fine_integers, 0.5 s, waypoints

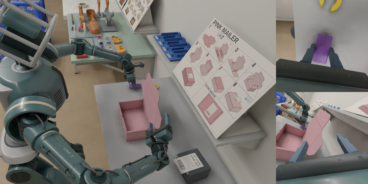R 545 -177 209, 32 95 0, 65 -22 73, 86. L 573 322 20, 28 -5 -96, -19 -98 0, 41. Base. Camera 215 -849 981, 24 73 -64, 96 -26 6
54524,-17748,20939,-10423,-17428,-19877,8565,57280,32213,1957,30670,-3017,4508,4077,0,0,0

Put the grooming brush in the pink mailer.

54524,-17745,20944,-10422,-17429,-19878,8465,55926,32403,6597,30675,-3010,4513,3146,-1,-7,-1
